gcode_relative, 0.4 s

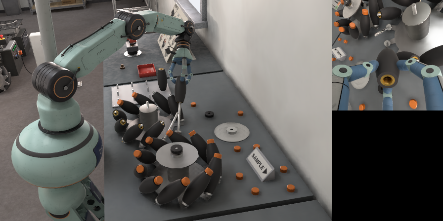R 462 286 182, -18 -69 -70, -18 72 -67, 36, tips 0 -26 145, 23 13 145, -23 13 145. Base. Camera 325 -1177 895, 3 86 -51, 99 -8 -7

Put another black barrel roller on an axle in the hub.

G91 G1 X-9.1 Y-38.2 Z-39.5 A0.0 B0.0 C0.0 S21.3
